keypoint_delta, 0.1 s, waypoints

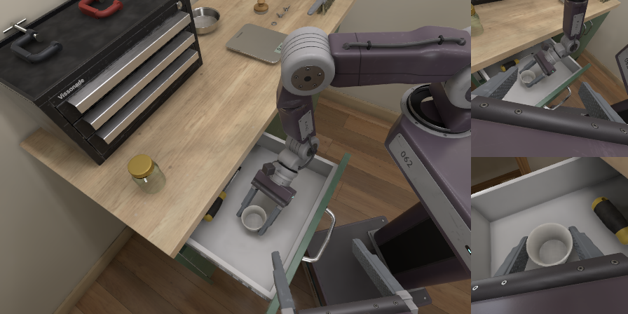R 0 717 229, -53 62 -58, -74 0 67, 69. L 96 403 74, -8 62 78, 99 -3 13, 110. Camera 1517, -5 85 53, 100 6 0

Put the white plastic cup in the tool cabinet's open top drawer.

R500511500497501504504502499 L500500500500500500500499500
